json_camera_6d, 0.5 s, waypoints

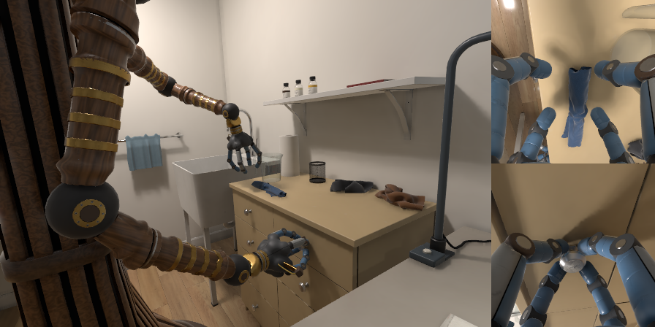R 192 286 858, 78 -2 63, -47 64 61, 26, tips 0 -22 178, 22 0 178, 0 24 178, -24 0 179. L 8 16 1243, 28 92 29, 23 -36 90, 80, tips 0 50 179, 50 0 179, 0 -50 179, -50 0 179. Base. Camera 494, -7 -98 -18
{"right": {"position": [0.192, 0.286, 0.858], "rotation": [0.413, 0.772, -0.484, -0.471, 0.636, 0.612], "gripper": 0.026, "thumb": [0.000, -0.022, 0.178], "index": [0.022, 0.000, 0.178], "middle": [0.000, 0.024, 0.178], "ring": [-0.024, 0.000, 0.179]}, "left": {"position": [0.008, 0.016, 1.243], "rotation": [-0.933, 0.181, 0.312, 0.233, -0.357, 0.904], "gripper": 0.080, "thumb": [0.000, 0.050, 0.179], "index": [0.050, 0.000, 0.179], "middle": [0.000, -0.050, 0.179], "ring": [-0.050, 0.000, 0.179]}, "base": [0.000, 0.000, 0.000]}

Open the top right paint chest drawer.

{"right": {"position": [0.169, 0.291, 0.844], "rotation": [0.412, 0.771, -0.485, -0.468, 0.636, 0.613], "gripper": 0.011, "thumb": [0.000, -0.004, 0.167], "index": [-0.005, 0.001, 0.161], "middle": [0.000, -0.003, 0.162], "ring": [0.004, 0.000, 0.161]}, "left": {"position": [0.007, 0.015, 1.242], "rotation": [-0.933, 0.181, 0.312, 0.233, -0.358, 0.904], "gripper": 0.079, "thumb": [0.000, 0.049, 0.179], "index": [0.050, 0.000, 0.179], "middle": [0.000, -0.050, 0.179], "ring": [-0.050, 0.000, 0.179]}, "base": [0.000, 0.000, 0.000]}
